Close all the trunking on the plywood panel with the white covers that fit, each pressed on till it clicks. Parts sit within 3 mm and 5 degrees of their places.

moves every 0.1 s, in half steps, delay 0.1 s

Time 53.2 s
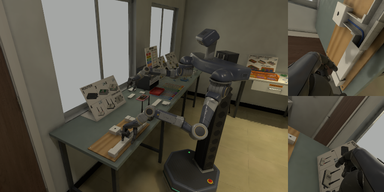C524 R474642609465588468435453440038t515510624i515583625m506544574r490540566l478539559e579622661 L480668459480583448588492453034t515486625i518417626m506457574r490460566l479461560e582643449

R534528594530492503500e532490507 L547452456535498505500
R532530593530492503500e527492504 L544456454536496507500
R532530593530494503500e530494503 L544460454535494510500
R532528595531494505500e530494503 L547460456533494512500
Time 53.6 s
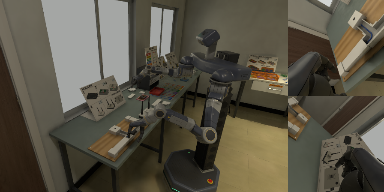C524 R481649630464592486441466427038t515510624i515583625m506544574r490540566l478539559e588620663 L490658450476592471589509455032t515486625i515421625m506457574r490460566l479461560e592645444

R535528596529494505500e530496501 L547462458533492512500
R534528594529496505500e528504497 L545464458533492512500
R532528593528498508500e518548477 L545464458532490515500
R532528595528498508500e504580461 L545468458530490516500
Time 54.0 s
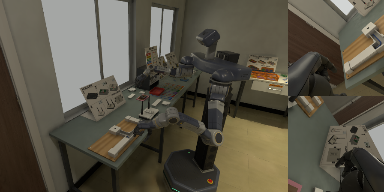C524 R488655652460591506445481419038t515510624i515583625m506544574r490540566l478539559e595620662 L499650442467594493589528464032t515486625i515421625m506457574r490460566l479461560e601649444

R532532595528498508500e497578457 L544468459530488516500
R534534594528498508500e494562462 L544468461530488516500
R534534594526500509500e494546468 L543470463526488517500
R532536593524502509500e494532475 L540470466522488516500
